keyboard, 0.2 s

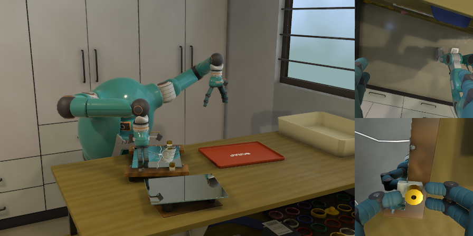R -140 576 1442, 0 100 -1, 21 -1 -98, 29, tips 0 -24 130, 12 22 131, -12 22 130. L 210 469 2117, 0 100 1, -79 0 -61, 126, tips 0 75 145, 12 -74 147, -12 -74 147. Base. Camera 640, 0 26 97, 100 0 0

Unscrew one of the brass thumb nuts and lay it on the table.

R> e24
